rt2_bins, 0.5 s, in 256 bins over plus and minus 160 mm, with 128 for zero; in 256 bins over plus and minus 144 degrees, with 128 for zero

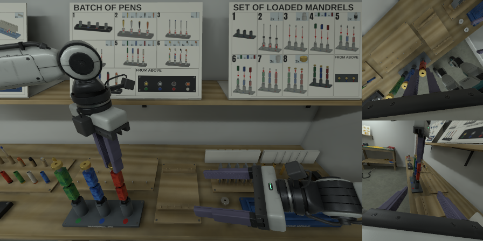R 422 -35 1000, 23 91 -34, 97 -25 0, 100. L 445 203 1054, 0 0 -100, -45 -89 0, 23. Base. Head 4 31. Camera 160 7 1367, 85 6 -52, 7 -100 0

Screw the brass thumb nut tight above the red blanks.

0 128 128 128 128 128 128 56 128 128 128 128 128 73 232 128 128 128 128 128
